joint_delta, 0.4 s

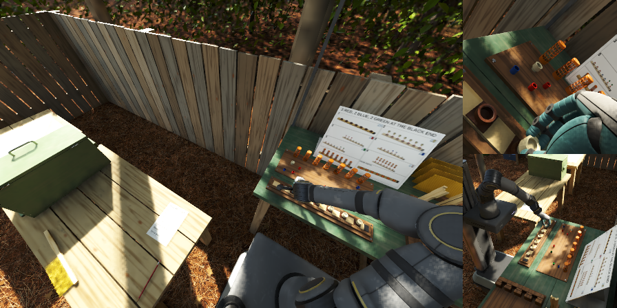R joints 36 44 60 132 60 -46 -67, 448 114 53, 4 -3 -100, 100 -1 4, 11, tips 14 28 104, 20 52 105, 4 51 105. Torso joints 578. Base. Camera 5 198 725, 54 33 -77, 52 -86 0

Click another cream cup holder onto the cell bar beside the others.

R482520480495480486510489t500520492i498490496m500489495 B500500500
